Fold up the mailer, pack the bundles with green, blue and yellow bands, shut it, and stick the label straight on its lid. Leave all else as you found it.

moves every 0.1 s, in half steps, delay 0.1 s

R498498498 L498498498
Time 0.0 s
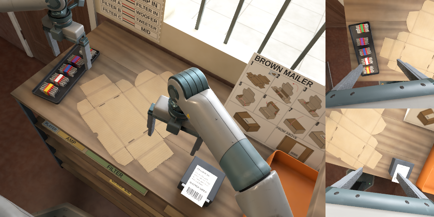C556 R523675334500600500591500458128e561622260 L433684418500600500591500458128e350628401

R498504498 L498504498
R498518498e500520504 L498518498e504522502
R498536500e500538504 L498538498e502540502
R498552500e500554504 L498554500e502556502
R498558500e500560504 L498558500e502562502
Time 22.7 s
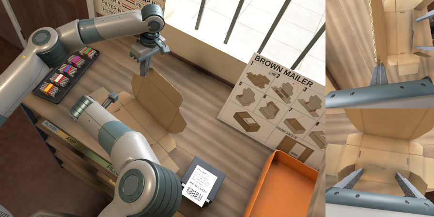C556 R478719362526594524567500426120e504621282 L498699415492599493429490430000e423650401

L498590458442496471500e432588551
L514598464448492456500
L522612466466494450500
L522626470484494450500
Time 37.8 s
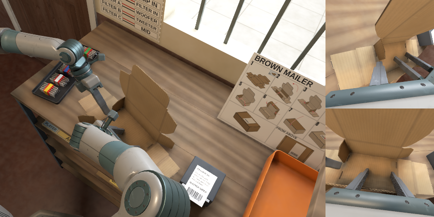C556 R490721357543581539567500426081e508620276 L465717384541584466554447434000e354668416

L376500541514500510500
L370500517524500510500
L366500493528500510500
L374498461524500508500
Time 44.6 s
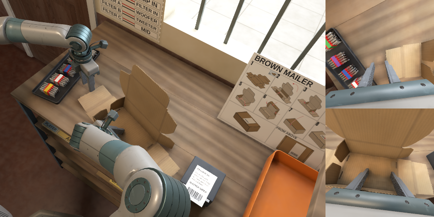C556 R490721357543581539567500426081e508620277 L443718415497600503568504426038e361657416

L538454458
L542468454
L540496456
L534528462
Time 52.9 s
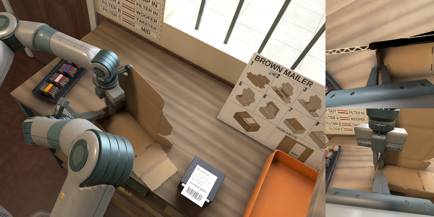C556 R463708377554558561572506431000e482618296 L470719387500600500567500426008e389651413

R494452504
R492440504
R492444504 L504512492500498500504
R490464502
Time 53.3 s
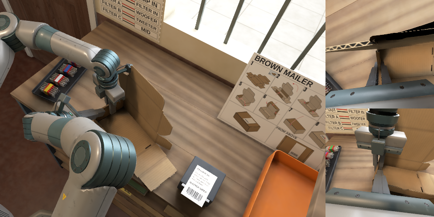C556 R464705377553560559572504431000e482616293 L470718387500600500566500425009e389650413

R494492500 L502510494502496500500
R502518498 L500506496498498500510
R502526498 L500504496498498500507
R500524498 L500496498500500500500
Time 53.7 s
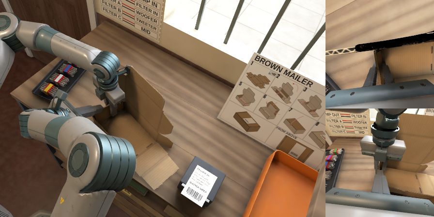C556 R462701378552560561573506432000e483615292 L470720386500600500567500426019e390651413

R498516496 Le500492498
hold
hold
R498510496 L500496498
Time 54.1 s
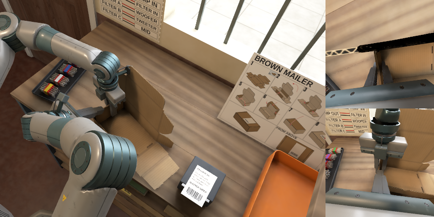C556 R463704378552559562573506432000e483616293 L470720386500600500567500426016e390650413

R498514496
R498518496 L500496498500500500495
R498522496
R498526498 L500498496500500500494
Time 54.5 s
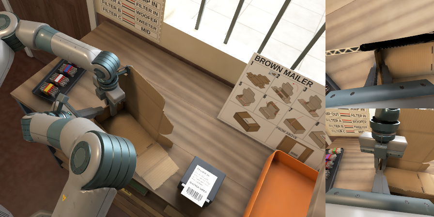C556 R463704378553558562573506432000e482616293 L470719386500600500567500426012e390650413

R498530498 L502500496
R498532498 L502504496
R498534498
R498536498
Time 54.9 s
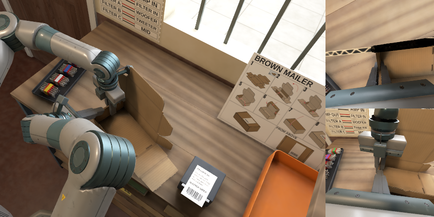C556 R463705378553557563573507432000e482617294 L470719387500600500567500426009e390650413

hold
hold
hold
R498540498
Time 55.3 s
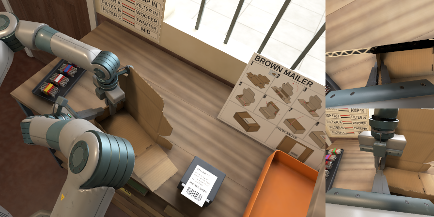C556 R463705378554556563573507432000e482617295 L470719387500600501567500425009e390650413

R498546498
hold
R498546498
hold
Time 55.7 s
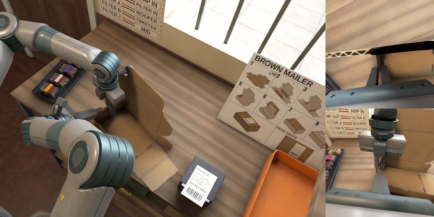C556 R463705378554555564573508432000e482618295 L470720387500600501567501425009e390650413

hold
hold
hold
hold
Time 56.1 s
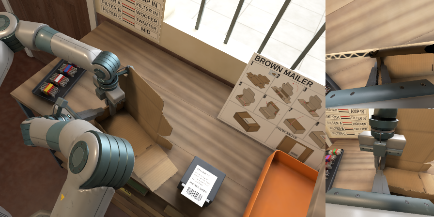C556 R463705378554555564573508432000e482618295 L470720387500600501567501425009e390650413

hold
L502502496
hold
L502502496500498498521
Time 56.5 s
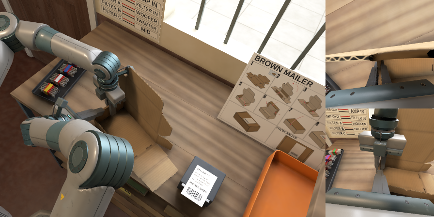C556 R463705378554555564573508432000e482618295 L470720387499600501567501425009e390650413

R496520500 L500502496
R494486500488502506500 L498500502500500500500
R508468474486500510500 L496478504500502500500
R529460432486498518500e571456423 L496444500500502500503
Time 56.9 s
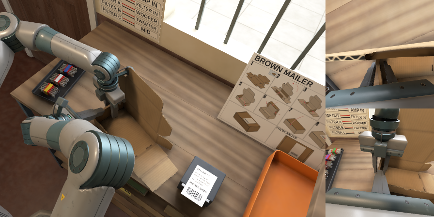C556 R463705378554556563573507432000e482618295 L470720386500600500567500426030e390650413

R551464392484494530500e625460383 L498416494502502498500
R561474369482488542500e661478354 L504406486504502496511
R559488373481484556500e686510334 L510420476508500490500
R553498383481480566500e694544320 L518444464516500482513
